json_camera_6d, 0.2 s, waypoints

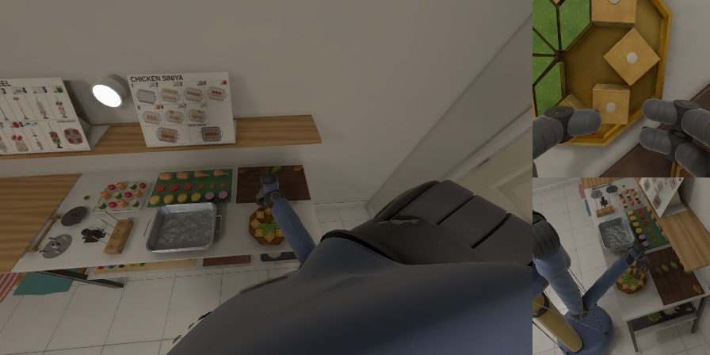R 12 171 1013, 0 62 79, -70 -56 45, 37, tips 0 -31 158, 15 29 160, -15 29 160. Base. Head -29 52. Camera 949, 0 -62 -78
{"arm": {"position": [0.012, 0.171, 1.013], "rotation": [-0.718, 0.547, -0.430, -0.696, -0.563, 0.445], "gripper": 0.037, "thumb": [0.000, -0.031, 0.158], "index": [0.015, 0.029, 0.160], "middle": [-0.015, 0.029, 0.160]}, "base": [0.000, 0.000, 0.000], "head": [-0.500, 0.900]}

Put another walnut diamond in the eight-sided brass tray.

{"arm": {"position": [-0.028, 0.102, 1.055], "rotation": [-0.772, 0.498, -0.396, -0.636, -0.602, 0.483], "gripper": 0.038, "thumb": [0.000, -0.031, 0.158], "index": [0.015, 0.029, 0.159], "middle": [-0.015, 0.029, 0.159]}, "base": [0.000, 0.000, 0.000], "head": [-0.498, 0.900]}
